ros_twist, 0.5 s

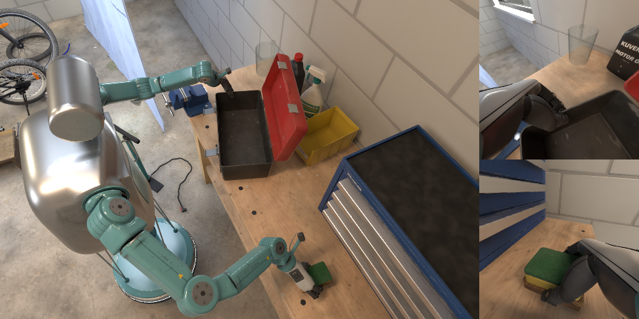R 551 -563 906, 57 -6 -82, -11 -99 0, 57, tips 15 8 124, 21 79 125, 4 80 125. L 633 275 985, 38 -42 -82, -33 -89 31, 0, tips 15 -39 124, 21 -53 125, 4 -56 125. Camera 215 -677 2027, 24 49 -84, 90 -43 0

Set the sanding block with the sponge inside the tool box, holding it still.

right_twist: {linear: {x: 0.000, y: 0.004, z: 0.018}, angular: {x: 0.00, y: 0.00, z: 0.06}}
right_gripper: {position: 0.042}
right_thumb: {thumb_x: 0.000, thumb_y: 0.000, thumb_z: 0.000}
right_index: {index_x: 0.000, index_y: 0.000, index_z: 0.000}
right_middle: {middle_x: 0.000, middle_y: 0.000, middle_z: 0.000}
left_twist: {linear: {x: 0.001, y: -0.001, z: 0.000}, angular: {x: 0.00, y: 0.00, z: 0.00}}
left_gripper: {position: 0.000}
left_thumb: {thumb_x: 0.000, thumb_y: 0.000, thumb_z: 0.000}
left_index: {index_x: 0.000, index_y: 0.000, index_z: 0.000}
left_middle: {middle_x: 0.000, middle_y: 0.000, middle_z: 0.000}
